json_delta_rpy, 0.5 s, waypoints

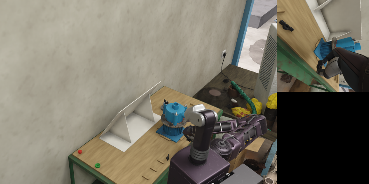R 398 -375 93, 6 -42 -90, 99 15 0, 5, tips 13 26 104, 13 48 106, 6 38 53, -9 36 47, -18 35 43. Base. Camera -433 675 1238, 66 -52 -54, -60 -80 5

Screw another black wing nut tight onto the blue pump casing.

{"arm": {"position": {"x": 64.0, "y": 3.9, "z": 111.8}, "rotation": {"roll": -0.4, "pitch": 0.0, "yaw": 25.1}, "grip": 0.00, "thumb": {"thumb_x": 0.8, "thumb_y": 11.9, "thumb_z": -4.0}, "index": {"index_x": 2.1, "index_y": -12.1, "index_z": -4.3}, "middle": {"middle_x": 0.0, "middle_y": 0.0, "middle_z": -0.1}, "ring": {"ring_x": -0.1, "ring_y": 0.2, "ring_z": -0.3}, "little": {"little_x": 0.6, "little_y": -0.8, "little_z": 0.8}}}
